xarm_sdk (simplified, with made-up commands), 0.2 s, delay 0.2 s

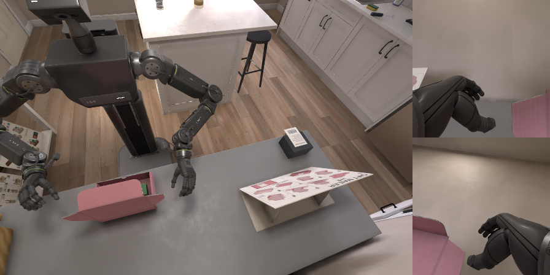R 487 -201 1033, 77 55 -33, 48 -16 86, 47, tips 13 10 105, 18 69 106, 3 69 105, -11 69 102, -23 71 92. L 549 215 1003, 62 -51 -60, -79 -43 -45, 47, tips 13 -10 105, 18 -69 105, 3 -69 105, -10 -70 102, -23 -71 92. Base. Camera 771 217 1689, -51 20 -84, 27 96 7
right.set_servo_cartesian([487.1, -200.9, 1033.5, 110.9, -23.0, 117.3])
right.set_gripper_position(493)
right.move_thumb(12.6, 9.9, 104.7)
right.move_index(17.7, 69.2, 105.7)
right.move_middle(3.2, 69.4, 105.2)
right.move_ring(-10.8, 69.5, 102.3)
right.move_little(-22.8, 71.4, 91.5)
left.set_servo_cartesian([548.7, 215.3, 1003.4, -143.5, -41.6, -87.8])
left.set_gripper_position(492)
left.move_thumb(12.9, -9.7, 104.6)
left.move_index(17.7, -68.9, 105.4)
left.move_middle(3.2, -69.0, 105.2)
left.move_ring(-10.2, -69.9, 101.9)
left.move_little(-23.0, -71.5, 91.9)
base.move(0.0, 0.0, 0.0)

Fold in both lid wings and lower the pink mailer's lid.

right.set_servo_cartesian([502.2, -211.9, 1022.5, 112.3, -42.7, 110.0])
right.set_gripper_position(492)
right.move_thumb(12.7, 9.9, 104.7)
right.move_index(17.7, 69.3, 105.7)
right.move_middle(3.2, 69.7, 105.2)
right.move_ring(-10.8, 69.3, 102.3)
right.move_little(-22.8, 71.3, 91.5)
left.set_servo_cartesian([548.9, 216.8, 1000.7, -144.6, -54.3, -80.7])
left.set_gripper_position(494)
left.move_thumb(13.0, -9.5, 104.6)
left.move_index(17.7, -69.6, 105.4)
left.move_middle(3.2, -68.9, 105.1)
left.move_ring(-10.2, -69.8, 101.9)
left.move_little(-23.1, -71.5, 92.2)
base.move(-0.1, -0.2, 0.0)
